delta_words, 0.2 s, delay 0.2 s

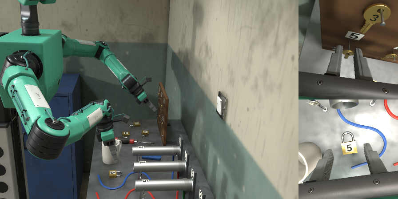R -118 692 1190, 28 96 5, 16 0 -99, 54. L 54 693 1695, 68 73 -3, 10 -13 -99, 21. Base. Camera 1622, 1 35 94, 100 -4 0

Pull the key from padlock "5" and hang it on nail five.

R right 0 L right 6 down 1 close 21 B500500500
